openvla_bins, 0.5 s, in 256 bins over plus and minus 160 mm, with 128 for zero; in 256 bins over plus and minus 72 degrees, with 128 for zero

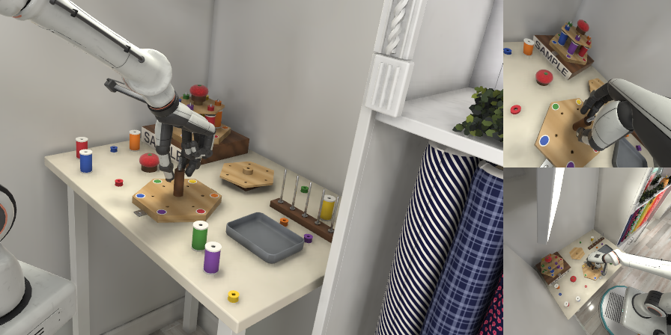R -174 6 1167, -10 91 40, 55 -28 79, 33, tips 21 39 176, 34 93 178, 9 94 178, -14 57 94, -30 55 85. Camera 587, 12 -91 -41

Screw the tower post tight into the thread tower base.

128 129 127 131 99 114 63 128 128 128 128 128 128 128 128 128 128 128 128 128 128 128
